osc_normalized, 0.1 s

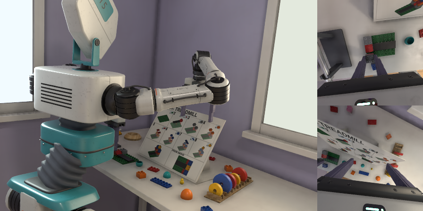R 474 -284 264, 0 0 -100, 0 -100 0, 128. L 359 99 53, 0 0 -100, -24 -97 0, 31. Base. Camera -829 -948 584, 82 54 -19, 57 -82 7

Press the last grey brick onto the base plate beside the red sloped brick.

[0.000, 0.000, 0.000, 0.000, 0.000, 0.000, -1.00, 0.000, 0.000, 0.000, 0.000, 0.000, 0.000, 1.00, 0.000, 0.000, 0.000]
